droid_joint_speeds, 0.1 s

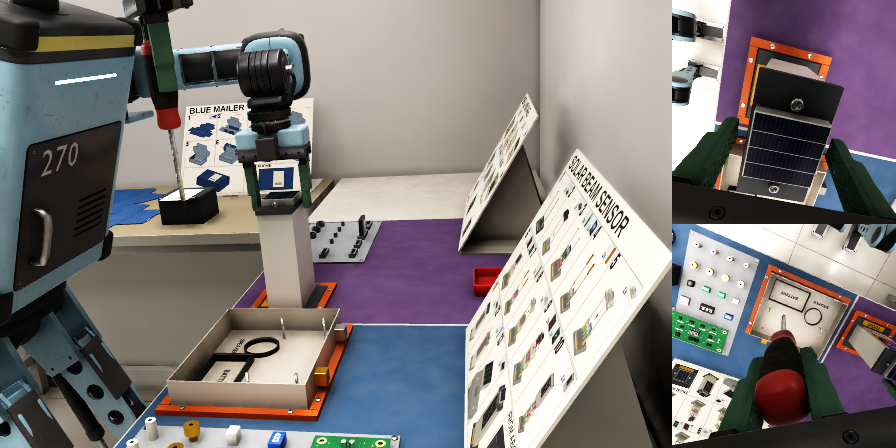R joints 133 50 -78 115 -64 109 -145, 384 -228 401, 2 1 -100, -57 82 0, 29. L joints 111 24 -93 110 89 -88 -4, 418 59 181, 2 2 -100, 100 1 2, 75. Torso joints 459. Base. Camera 723 -927 428, -21 94 -28, 98 19 -9

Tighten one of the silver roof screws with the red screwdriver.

[0.00, 0.00, 0.00, 0.00, 0.00, 0.00, 0.00, 1.00, 0.04, 0.00, 0.04, 0.00, 0.06, -0.04, 0.00, 0.32, 0.000, 0.000, 0.000, 0.00]
